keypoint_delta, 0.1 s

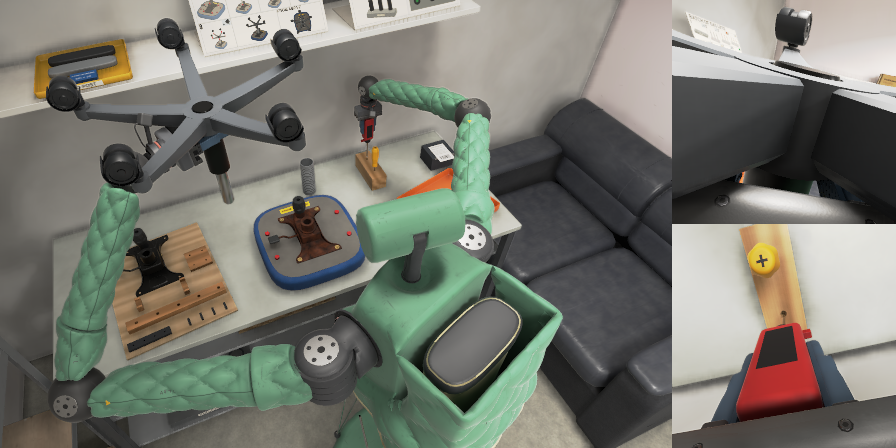R 106 1234 1682, 0 100 0, -93 0 -37, 42. L -280 613 860, 77 -7 64, 64 0 -77, 49. Base. Camera 2251, -2 74 67, 100 3 0

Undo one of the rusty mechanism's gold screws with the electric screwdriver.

R499489501492501495510501503 L500495500494501508506501493 B500500500
